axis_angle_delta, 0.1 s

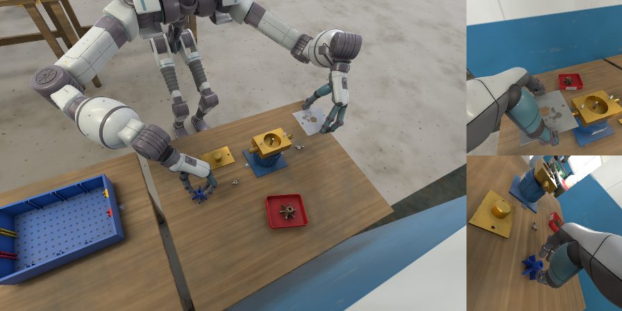R 883 -285 62, 33 -11 -94, 45 89 6, 32, tips 21 32 153, 34 84 155, 9 84 154. L 866 207 210, -2 -42 -91, -100 5 -1, 107, tips 21 5 153, 33 -124 156, 9 -122 155. Base. Camera 1182 -387 823, -41 32 -85, 47 88 10

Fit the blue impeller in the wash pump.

right position: 0.0 0.0 -1.4; rotation: -0.15 -0.98 0.10 0.1; thumb: 0.0 0.0 0.0; index: 0.0 0.0 0.0; middle: 0.0 0.0 0.0
left position: 0.0 0.0 0.1; gripper: 9.2; thumb: 0.2 -2.9 0.2; index: -0.1 1.4 0.3; middle: 0.1 1.4 0.0
base: 0.0 0.0 0.0
